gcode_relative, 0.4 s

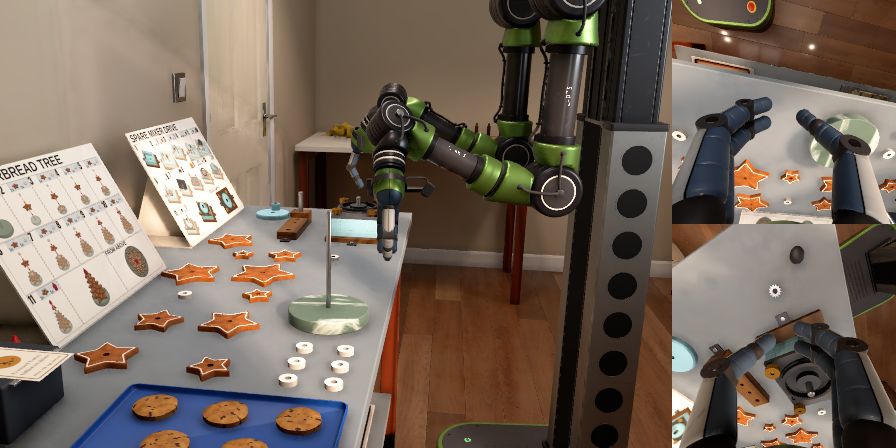R 446 -235 958, -1 0 -100, -89 45 1, 19, tips 0 -18 145, 12 18 147, -12 18 146. L 404 324 942, 0 0 -100, 1 100 0, 27, tips 0 22 146, 12 -21 146, -12 -21 146. Base. Camera 445 1555 1302, 4 -97 -25, -100 -5 1

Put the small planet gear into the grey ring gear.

T1 G91 G1 X-4.2 Y-26.5 Z-30.2 A0.0 B0.0 C0.0 S19.8
T1 M100 (thumb) 0.0 -5.9 3.0
T1 M100 (index) 0.0 2.0 1.2
T1 M100 (middle) 0.0 3.5 1.0
T2 G91 G1 X0.0 Y0.0 Z0.0 A0.0 B0.0 C0.0 S27.0
